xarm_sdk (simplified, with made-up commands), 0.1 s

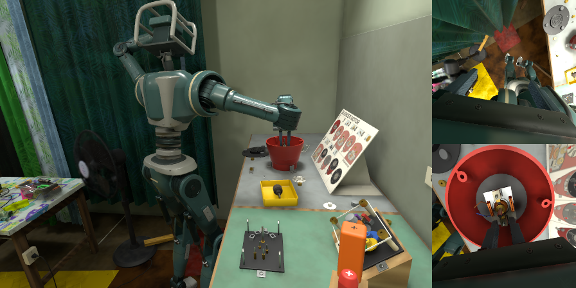R 421 -336 136, 0 0 -100, 56 -83 0, 24. L 247 251 523, 0 0 -100, 0 -100 0, 110. Base. Camera -627 -983 541, 64 70 -30, 72 -69 -8
right.set_servo_cartesian([421.2, -335.6, 135.7, -180.0, -0.2, 34.2])
right.set_gripper_position(184)
left.set_servo_cartesian([247.0, 251.5, 523.1, -180.0, 0.0, 0.0])
left.set_gripper_position(850)
base.move(0.0, 0.0, 0.0)

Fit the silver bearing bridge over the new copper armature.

right.set_servo_cartesian([401.5, -316.3, 164.2, -179.9, -0.2, 34.2])
left.set_servo_cartesian([246.8, 251.7, 523.0, -180.0, 0.0, 0.0])
base.move(-0.1, -0.1, 0.0)
